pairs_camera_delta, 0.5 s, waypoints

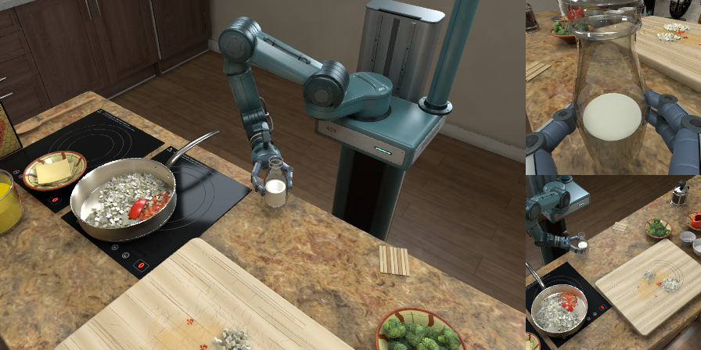R 31 29 1069, 24 81 -53, -97 17 -19, 53, tips 0 -36 122, 10 32 123, -10 32 123. Camera 816, 0 -75 -66

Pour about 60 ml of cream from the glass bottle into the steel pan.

position x=-49 y=-18 z=-18 rotation rx=+0.6 ry=+6.6 rz=+1.4 grip=-15 thumb thumb_x=+0 thumb_y=+27 thumb_z=-7 index index_x=+0 index_y=-23 index_z=-5 middle middle_x=+0 middle_y=-24 middle_z=-5
